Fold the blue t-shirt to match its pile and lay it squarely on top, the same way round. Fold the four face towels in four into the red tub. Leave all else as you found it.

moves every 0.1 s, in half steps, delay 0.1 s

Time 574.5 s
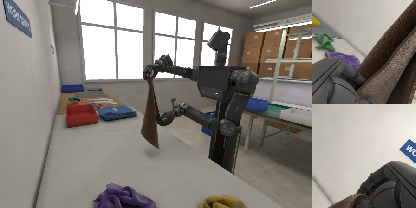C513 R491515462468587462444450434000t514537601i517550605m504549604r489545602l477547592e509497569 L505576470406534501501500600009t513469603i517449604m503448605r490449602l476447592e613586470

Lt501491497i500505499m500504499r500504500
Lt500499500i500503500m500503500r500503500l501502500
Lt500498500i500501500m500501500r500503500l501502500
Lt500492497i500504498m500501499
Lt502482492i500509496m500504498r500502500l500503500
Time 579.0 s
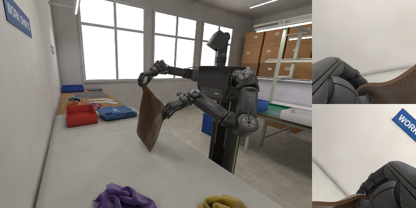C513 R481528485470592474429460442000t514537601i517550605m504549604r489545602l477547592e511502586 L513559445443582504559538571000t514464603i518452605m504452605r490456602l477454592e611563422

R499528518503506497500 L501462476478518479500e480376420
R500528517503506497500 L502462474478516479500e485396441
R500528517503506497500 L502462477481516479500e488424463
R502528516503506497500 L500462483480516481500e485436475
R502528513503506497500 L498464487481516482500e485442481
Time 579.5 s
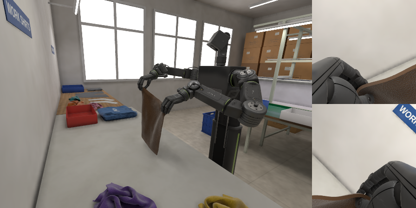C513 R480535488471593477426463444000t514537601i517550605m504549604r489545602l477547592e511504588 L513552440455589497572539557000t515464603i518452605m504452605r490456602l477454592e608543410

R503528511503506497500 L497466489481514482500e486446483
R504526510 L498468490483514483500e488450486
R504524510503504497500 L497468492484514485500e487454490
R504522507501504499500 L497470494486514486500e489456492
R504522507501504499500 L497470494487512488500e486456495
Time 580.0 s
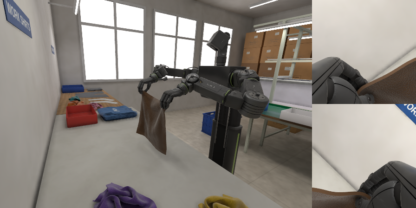C513 R480540490472594479424465446000t514537601i517550605m504549604r489545602l477547592e511506589 L512546438465593489582536545000t515464603i518452605m504452605r490456602l477454592e605532407

R504518504501504499500 L497474494488510489500e487462496
hold
hold
hold
hold
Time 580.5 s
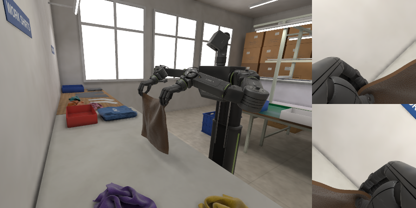C513 R481543491472594480422466447000t514537601i517550605m504549604r489545602l477547592e511507589 L511543437469594486585534539000t515464603i518452605m504452605r490456602l477454592e604528406

hold
hold
R503500500
hold
R504498498
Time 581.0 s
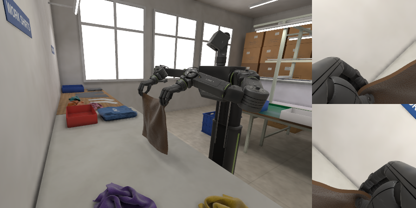C513 R481543491472594480422466447000t514537601i517550605m504549604r489545602l477547592e511507588 L511543437469594486585534539000t515464603i518452605m504452605r490456602l477454592e604528406

hold
R503498500
hold
hold
hold
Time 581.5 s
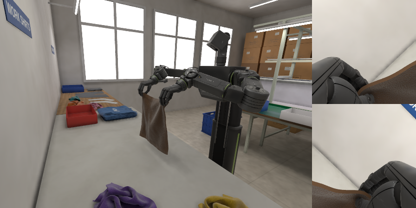C513 R481543491472594480422466447000t514537601i517550605m504549604r489545602l477547592e511507588 L511543437469594486585534539000t515464603i518452605m504452605r490456602l477454592e604528406

hold
hold
hold
hold
hold
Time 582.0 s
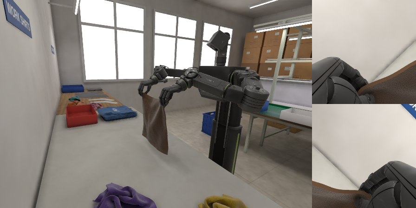C513 R481543491472594480422466447000t514537601i517550605m504549604r489545602l477547592e510507588 L511543437469594486585534539000t515464603i518452605m504452605r490456602l477454592e604528406

hold
hold
hold
hold
hold
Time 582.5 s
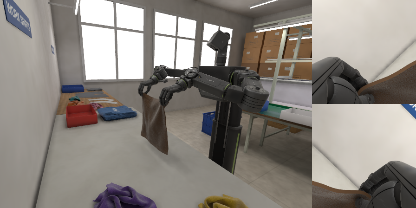C513 R481543491472594480422466447000t514537601i517550605m504549604r489545602l477547592e511507588 L511543437469594486585534539000t515464603i518452605m504452605r490456602l477454592e604528406

hold
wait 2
R540500522 L539498523e512450487
R574500541501500499500 L574500544e528404477
R597502557e516496544 L597502555500500497500e535380472
R597504557503500497500 L602506553501500496500e531384485
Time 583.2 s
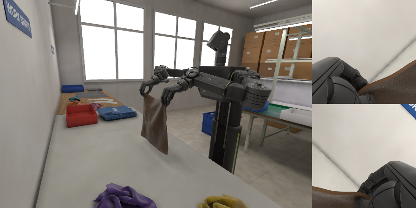C513 R489543495472594481422466447000t514537601i517550605m504549604r489545602l477547592e512507593 L519543442468594486585535539000t515464603i518452605m504452605r490456602l477454592e607517403

R585510551 L587510545503500494500e521402495
R570516540504500496500 L573516537503500494500e516416501
R554520530504500496500 L557520527503500494500e510438504
R543520525504500496500t501512495 L546520522503500494500e504452507
R532520519 L531520516503500494500e499468507
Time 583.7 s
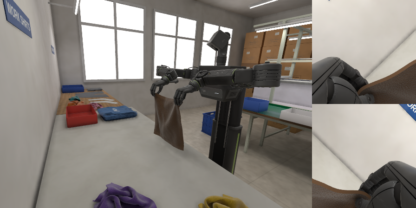C513 R502546503474595482422468446000t514537601i517550605m504549604r489545602l477547592e514508598 L533546449471595487586532539000t515464603i518452605m504452604r490456602l477454592e611501403

R521522512501500496500 L520522511503500494500e496484504
R504528501503500494500 L504528501503500494500e493500502
R486536492504500493500l500499500 L487534490504500493500e490512502
R468544481507500493500 L470544482503500491500e484516502
R460548475507500493500 L460548475503500491500
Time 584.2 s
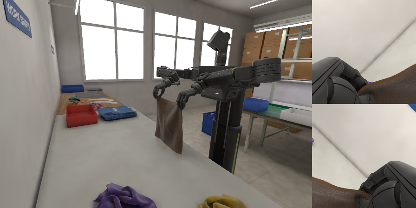C513 R504551504477596484421472446000t514537602i517550605m504549604r489545602l477547592e514510597 L535552450475596489587528540000t515464603i518452605m504452604r490456602l477454592e609500403

R456548474506500494500 L456548474503500491500
R457546475504500493500 L456546474504500493500
R457544475504500493500 L457544475504500493500i499510497
R457542475504500493500 L457542475503500494500
R457540475503500494500 L458542474503500494500
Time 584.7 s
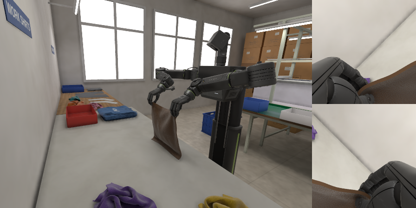C513 R494562499483598489419480445000t514537602i517550605m504549604r489545602l477546592e511513592 L525563444481598491589521540000t514464603i517452605m504452604r490456602l477454592e605504404

R457540475503500494500 L458540474503500494500i500510496l500501500e478514509
R460542475503500494500e491510466 L460540475504500493500t501484493r500501500e476512510
R460542475504500496500 L458540477503500494500e471514513
R460540478504500496500 L461542477503500494500e471518513
R461540477506500494500i500489496 L461542477503500494500
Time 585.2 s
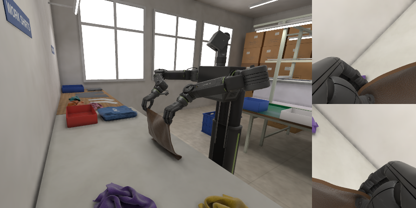C513 R485571493487599491419485444000t514537602i517550605m504549604r489545602l477546592e509515585 L516571439486599494590515541000t515464603i518452605m504452604r490457602l477455592e600508406

R463542478504500493500 L461542477503500494500
R463542478504500493500 L463542478503500494500m500505498
R461540480503500494500 L463540478503500494500
R463540478504500496500 L463540478503500494500
R463540478503500497500 L463540478503500494500
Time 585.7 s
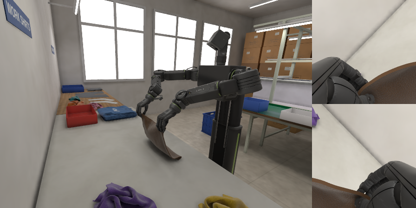C513 R478579489492600494418490444000t514537602i519550605m504549604r489545602l477546592e508518578 L508580435491599495591510541000t515464603i518452605m504452605r490457602l477455592e594512409

R464540477503500497500 L464540480
R463540478503500497500 L464540480503500497500
R464540480503500497500 L464540480503500497500e469524523
R464540480503500497500 L463540478e467522526
R464540480 L463538478501500496500
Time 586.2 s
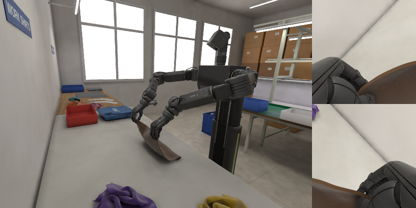C513 R470588485495600497418494443000t514537602i519550605m504549604r489545602l477546592e508523569 L501588431494600498591506541000t515464603i518452605m504452604r490457602l477455592e589517414

R460536478501500499500 L461536477
R458534477500500497500 L458534477501500496500
R456532474 L457532475
R457528473e509518436 L456528474
R468518481 L468520481
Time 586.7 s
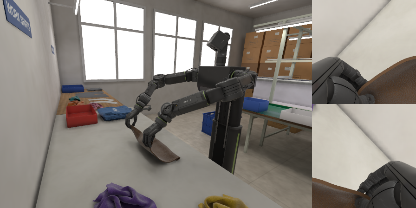C513 R461596480498600498418497443000t514537602i519550605m504549604r489545602l477546592e509527559 L492596426497600499591503541000t515464603i518452605m504452604r490457602l477455592e581522420

hold
hold
R501498501501500501500
hold
hold
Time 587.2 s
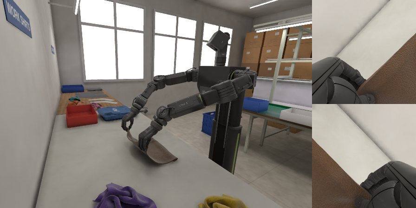C513 R458598478497600498418496443000t514537602i519550605m504549604r489545602l477546592e509527556 L488598424497600499591503541000t515464603i518452605m504452604r490457602l477455592e580524422

hold
hold
R504498501
hold
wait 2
R516478510497500503500 L516476510499500504500
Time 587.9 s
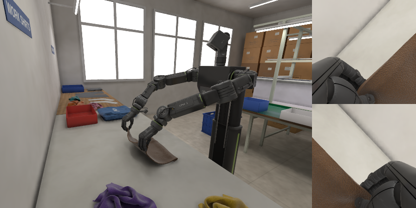C513 R458598478497600498418496443000t514537602i519550605m504549604r489545602l477546592e509527556 L488598424497600499591503541000t515464603i518452605m504452604r490457602l477455592e580524422

R530456518496500504500 L530456518497500506500
R542436523494500506500 L542436523497500509500
R547430526495500509500 L549432527496500510500e537454461
R549432527495500509500 L550432526496500510500
R549436527495500509500 L549436527496500507500
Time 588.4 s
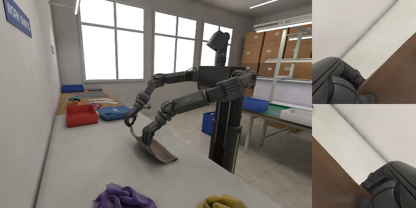C513 R464587482492600495418491443000t514537602i519550605m504549604r489545602l477546592e508522567 L495587428491600496591510541000t515464603i518452605m504452605r490457602l477455592e587516415

R549440527496500507500 L549440527496500507500
R549440527496500507500 L550442529496500507500
R551442527494500506500e502474544 L550442529497500509500
R553444529493500507500 L552444530497500509500
R553444529494500506500 L553446529497500509500
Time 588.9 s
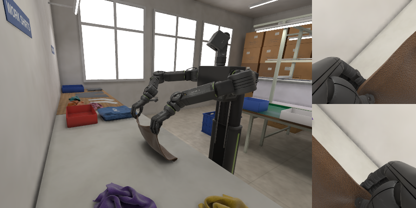C513 R474575487487599491419484444000t514537602i519550605m504549604r489545602l477546592e508517578 L505575433485599493590516541000t515464603i518452605m504452605r490457602l477455592e595510409

R554446530497500506500 L553446529497500506500e528474485
R553446531497500506500 L553446529497500506500e531468485
R554448530497500506500 L554448530499500504500
R556450531496500504500 L556450531497500506500
R556450531496500504500 L557450533
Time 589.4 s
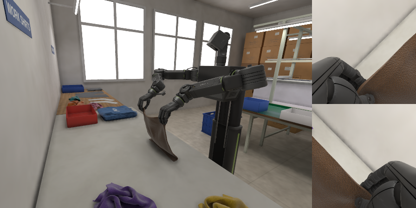C513 R484564493482598488420479445000t514537602i519550605m504549604r489545602l477546592e510514587 L515565439481598492589521541000t515464603i518452605m504452605r490457602l477455592e602505406

R557454533497500503500 L557454533497500506500
R557458533499500504500 L557458533
R556464531499500504500e509484531 L556464531497500506500
R556472531497500506500e510488524 L556470531
R557478530e509490525 L556478531497500503500e513474498
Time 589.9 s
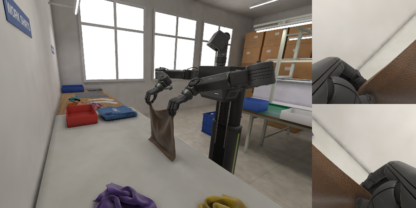C513 R494557499480597486420475445000t514537602i519550605m504549604r489545602l477546592e512511594 L525557445477597490588525541000t515464603i518452605m504452605r490457602l477455592e607502404

R556484531497500503500e510496524 L556484531497500503500e507464504
R556486531 L556488531e503452508
R552490530499500501500 L552492530499500501500e500458508
R539494520 L539494523e500472506
Le499484504
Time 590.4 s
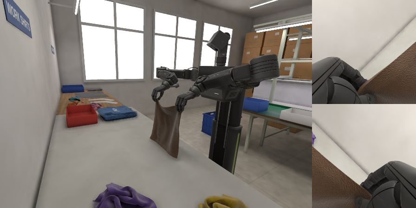C513 R505554505477596484421473446000t514537602i519550605m504549604r489545602l477546592e514510598 L536554451475596489587527540000t515464603i518452605m504452605r490457602l477455592e608494405

L510498504500500500500
L503500500
R503498500
hold
hold
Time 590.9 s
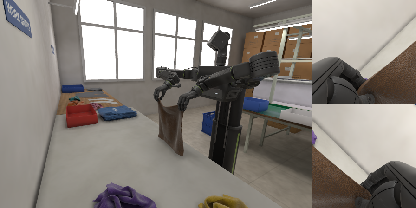C513 R507554506477596484421473446000t514537602i519550605m504549604r489545602l477546592e514510598 L537554452475596489587528540000t515464603i518452605m504452605r490457602l477455592e608494405

hold
hold
hold
hold
hold
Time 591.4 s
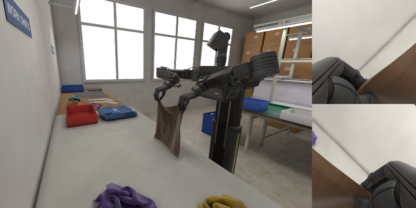C513 R507554506477596484421473446000t514537602i519550605m504549604r489545602l477546592e514510598 L537554452475596489587527540000t515464603i518452605m504452605r490457602l477455592e608494405

hold
hold
hold
hold
hold
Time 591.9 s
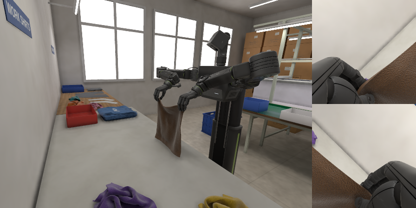C513 R507554506477596484421473446000t514537602i519550605m504549604r489545602l477546592e514510598 L537554452475596488587528540000t515464603i518452605m504452605r490457602l477455592e608494405

hold
hold
hold
hold
hold
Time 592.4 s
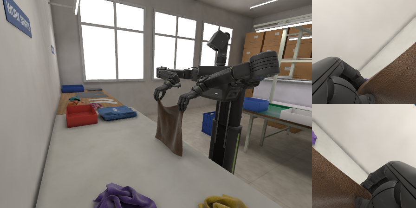C513 R507554506477596484421473446000t514537602i519550605m504549604r489545602l477546592e514510598 L537554452475596488587528540000t515464603i518452605m504452605r490457602l477455592e608494405

hold
hold
hold
hold
hold
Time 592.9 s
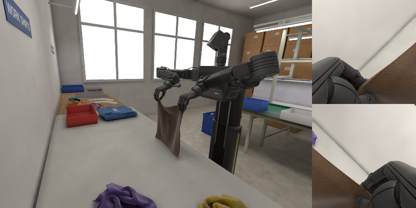C513 R507554506477596484421473446000t514537602i519550605m504549604r489545602l477546592e514510598 L537554452475596488587528540000t515464603i518452605m504452605r490457602l477455592e608494405

hold
hold
hold
hold
hold
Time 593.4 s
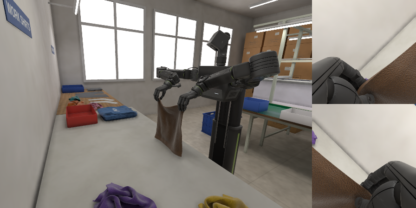C513 R507554506477596484421473446000t514537602i519550605m504549604r489545602l477546592e514510598 L537554452475596488587528540000t515464603i518452605m504452605r490457602l477455592e608494405

hold
hold
hold
hold
hold
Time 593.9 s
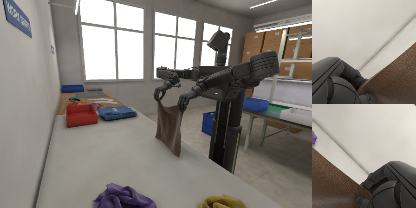C513 R507554506477596484421473446000t514537602i519550605m504549604r489545602l477546592e514510598 L537554452475596488587528540000t515464603i518452605m504452605r490457602l477455592e608494405

hold
hold
hold
hold
hold
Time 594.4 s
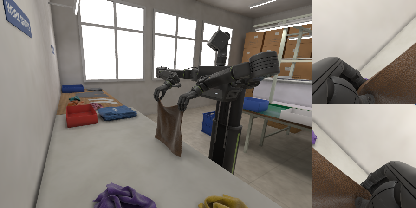C513 R507554506477596484421473446000t514537602i519550605m504549604r489545602l477546592e514510598 L537554452475596488587528540000t515464603i518452605m504452605r490457602l477455592e608494405

hold
hold
hold
hold
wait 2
R496488502 L500486494e507482501
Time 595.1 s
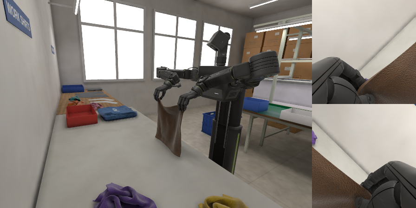C513 R507554506477596484421473446000t514537602i519550605m504549604r489545602l477546592e514510598 L537554452475596488587528540000t515464603i518452605m504452605r490457602l477455592e608494405

R483478498 L490478487e509468505
R453478480501500499500 L460476470501500499500e506466508
R417490456503500497500 L420490451501500496500
R367522425504500493500 L367522422503500491500
R327558400507500490500e467514402 L328560399505500489500
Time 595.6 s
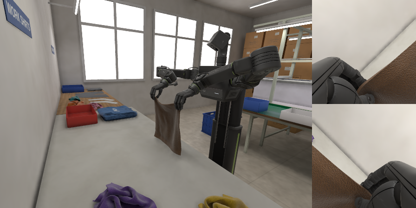C513 R495552500479597486420475445000t514537602i519550605m504549604r489545602l477546592e512509594 L527552445477597489588525540000t515464603i518452605m504452605r490457602l477455592e607490407

R314606394510500484500e463532373 L314606391508500486500
R322642399511500483500e471550353 L325642396510500481500
R353666417511500483500e484568352 L354664415510500481500
R384672436511500486500 L385672435508500483500
R423656456510500487500 L421654455507500487500
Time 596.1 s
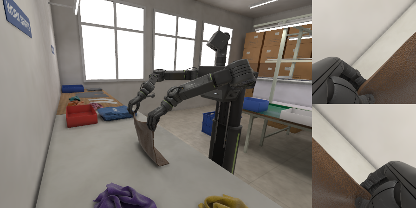C513 R460583480494600495418492443000t514537602i519550605m504549604r489545602l477546592e507518567 L491583424493600497591508542000t515464603i518452605m504452605r490457602l477455592e585506417

R451628473508500491500 L451628473505500489500
R477588486 L477588486
R491552495501500499500 L491552495
L500524500
hold
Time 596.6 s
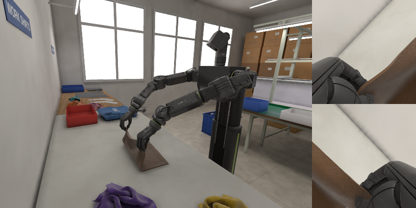C513 R455597477497600498418497443000t514537602i519550605m504549604r489545602l477546592e510528555 L487598422497600499591503542000t515464603i518452605m504452605r490457602l477455592e577520425

hold
hold
hold
hold
hold
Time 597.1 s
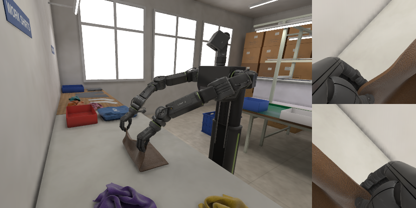C513 R455598477497600498418496443000t514537602i519550605m504549604r489545602l477546592e510529554 L486598422497600498591504542000t515464603i518452605m504452605r490457602l477455592e577521425

hold
L506498503
hold
hold
hold
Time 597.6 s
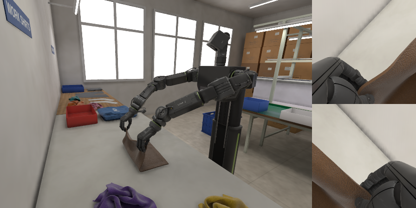C513 R455598477497600498418496443000t514537602i519550605m504549604r489545602l477546592e510529554 L487598422497600498591504542000t515464603i518452605m504452605r490457602l477455592e577521425

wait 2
R518500504497502506500 L517500502497502506500
R533502509495504511500 L528500505495502511500
R546504513490504516500 L540502508493504516500
R553504514489504517500e498510545 L543504510493504519500
R553506514488504516500e501516542 L544506512492504520500
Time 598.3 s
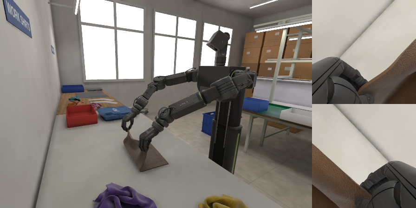C513 R459598478491599495417490445000t514537602i519550605m504549604r489545602l477546592e509530561 L490598422491599496591510540000t515464603i518452605m504452605r490457602l477455592e582520420

R553510514488504516500e504522537 L544510512492504520500
R551514516488504519500 L544514512492504520500
R553518517486502520500 L544518512492504523500
R553524517485502522500 L546526513491504524500
R553530517485502522500 L547530515489504526500
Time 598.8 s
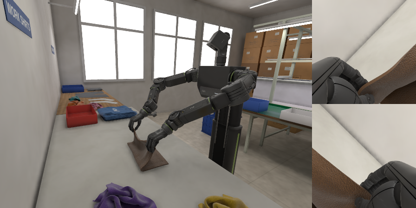C513 R469601481478597487418474449000t514537602i519550605m504549604r489545602l477546592e511536569 L499601424476597490589526537000t515464603i518452605m504452605r490457602l477455592e592527413

R550534517486504523500 L546534513489504526500
R548534516486504523500 L543534513491504524500
R544532515486502523500 L539532515492502523500i499511496
R540532516486500520500e520540511 L536532515492502523500
R536532515488500519500i498488496 L533532515493502521500
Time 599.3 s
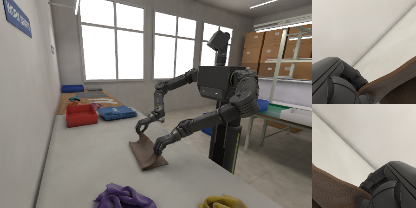C513 R479608484462590477423455454000t514538602i519550605m504549604r489545602l477546592e515546574 L507608427459590484584544532000t515464603i518452605m504452605r490457602l477455592e601538411

R531532513489500517500 L531532513492502520500
R529532514489500517500m500496499r500499500 L529532511492500520500t500484493
R524532512489500517500 L526530511493500519500
R521530512492502514500t502513495 L523530511495500517500
R520528511493500513500m500495498 L520528511496500513500l500501500
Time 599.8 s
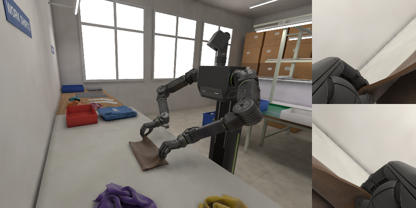C513 R484614487451582471429443458000t513537602i517550605m504549605r489544602l477546592e520553575 L512614429447582480577557529000t515464603i518452605m504452605r490457602l477455592e605547413

R519526510495500509500l500499500 L517528511496500510500
R517526508496500507500t502513494i500487495r500499500 L514526508497500509500
R511518505497500506500 L511518505497500506500
L507510504
L503502503499500501500
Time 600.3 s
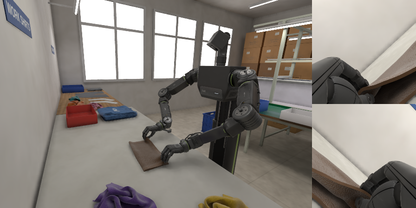C513 R486619488447579469432439459000t514538602i518550606m504549605r489544602l477545592e522557575 L514619431443579478574561528000t515464603i518452605m504452605r490457602l477456592e607552415

L501500501
hold
hold
R497502500500498500500 L501502501500498500500
R493506499 L500504503500496500500
R491504497t500507497i499490497m500497499r500502500l500502500 L499504501t500490495i499508497m500503498r500498500l500497500
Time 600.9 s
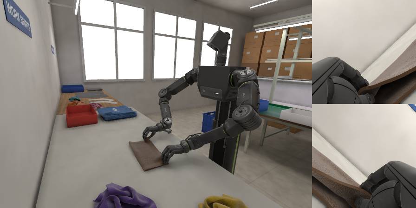C513 R486620488447579468433438459000t514538602i518550606m504549605r489543602l477545592e522557575 L514620431443579477573562529000t515464603i518452605m504452605r490457602l477456592e606552416

R491500497500498500500t499497501i499496499m500500499r500506500l500505500 L496498502t498500499i499503499m500500499r500495500l500495500
R494496497t499487502i500504499m500505500r500510500l500508500 L496494499t498511501i499494500m500494500r500490500l500489500e489494500
R494494497t499490502i500501499m500502500r500506500l500506500 L496492499t498508502i500498500m500497501r500494500l500494500
R499494499t499484502i500507500m500507501r500509500l499509500 L499492499t498514501i500491500m500492501r500491500l499491500
R501492501t500494501i500502501m500502501r500503500l500504500 L503494503t499505500i500497500m500498500r500497500l500497500
